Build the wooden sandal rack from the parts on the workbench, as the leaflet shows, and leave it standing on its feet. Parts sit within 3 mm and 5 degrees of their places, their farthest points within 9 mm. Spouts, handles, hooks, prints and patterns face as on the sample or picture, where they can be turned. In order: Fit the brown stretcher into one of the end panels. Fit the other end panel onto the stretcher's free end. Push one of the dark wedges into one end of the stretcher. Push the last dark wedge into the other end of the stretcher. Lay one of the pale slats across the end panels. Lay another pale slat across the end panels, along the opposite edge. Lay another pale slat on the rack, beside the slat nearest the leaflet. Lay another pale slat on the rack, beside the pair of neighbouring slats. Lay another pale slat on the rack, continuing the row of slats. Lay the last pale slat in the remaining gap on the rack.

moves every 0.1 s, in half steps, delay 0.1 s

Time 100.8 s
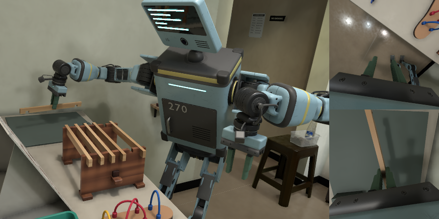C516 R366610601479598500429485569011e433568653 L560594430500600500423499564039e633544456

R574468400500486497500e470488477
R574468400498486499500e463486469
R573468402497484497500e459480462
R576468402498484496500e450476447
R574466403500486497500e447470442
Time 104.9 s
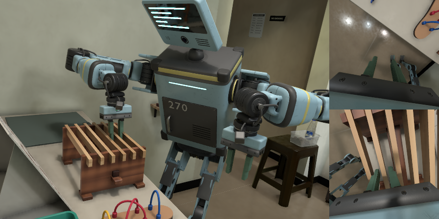C516 R463604498508599487414501450025e408540562 L560594430500600500423499564039e633543456

R483454530
R470450551
R460448566
R455452575502500501535
R458458572
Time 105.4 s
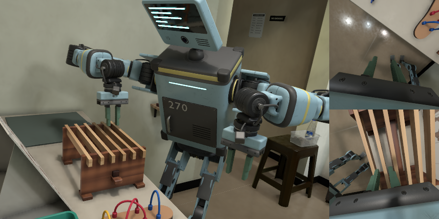C516 R457591508508599487414500450025e405537576 L560594430500600500423499564039e633543456

R462464563e498498580
R471472546
R481482531
R490492515
R497498503500500500500
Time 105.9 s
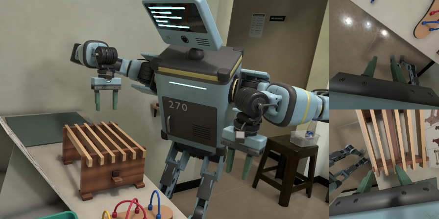C516 R448582523508599487414500450060e404538596 L560594430500600500423499564039e633543456

hold
R500500500
hold
hold
hold
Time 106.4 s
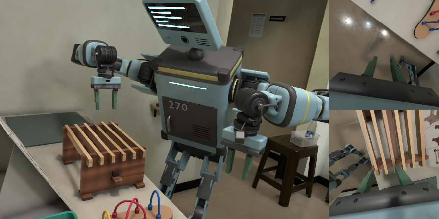C516 R448582524508599487414500450060e404538596 L560594430500600500423499564039e633543456

hold
hold
hold
hold
hold
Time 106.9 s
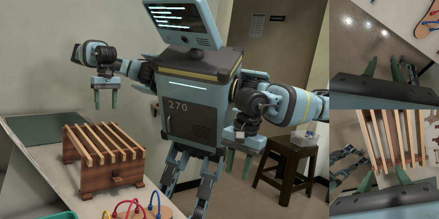C516 R447582524508599487414500450060e404538596 L560594430500600500423499564039e633543456

done
